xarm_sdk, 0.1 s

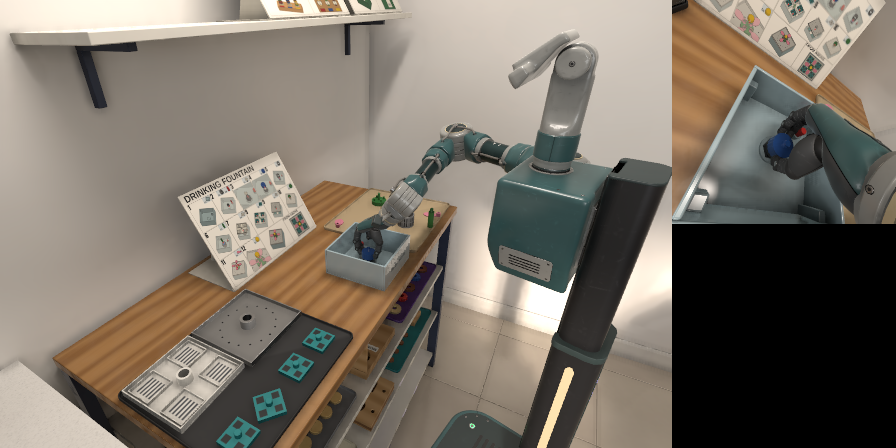R 468 64 930, -1 0 -100, 100 5 -1, 33, tips 15 23 124, 23 71 125, 6 71 125, -10 42 56, -22 42 51. Base. Camera -139 830 1565, 61 -63 -48, -73 -68 -3
arm.set_servo_cartesian([467.7, 63.7, 930.3, -179.7, -0.3, 92.9])
arm.set_gripper_position(296)
arm.move_thumb(14.9, 22.6, 124.2)
arm.move_index(23.3, 70.8, 125.1)
arm.move_middle(6.2, 71.2, 125.4)
arm.move_ring(-9.8, 42.3, 56.5)
arm.move_little(-22.0, 41.8, 50.7)
base.move(0.0, 0.0, 0.0)

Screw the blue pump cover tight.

arm.set_servo_cartesian([467.8, 64.4, 930.1, -179.9, 0.1, 65.1])
arm.set_gripper_position(168)
arm.move_thumb(16.7, 30.7, 122.8)
arm.move_index(22.7, 66.2, 124.2)
arm.move_middle(5.6, 64.1, 123.5)
arm.move_ring(-9.9, 42.0, 56.6)
arm.move_little(-21.7, 41.8, 50.6)
base.move(-0.1, 0.1, 0.0)
